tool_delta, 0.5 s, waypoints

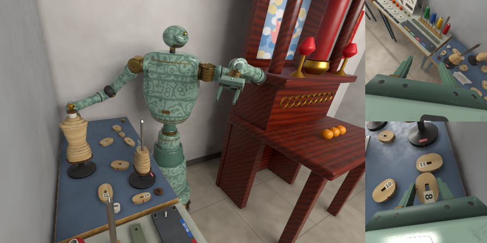R -596 624 1002, 38 70 -60, -84 0 -54, 53. L 218 247 811, -33 65 -69, -91 -1 42, 67. Base. Camera 1485, 3 42 91, 100 -8 0

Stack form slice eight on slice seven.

R678443512513501489497 L500500500500500500500 B500500500
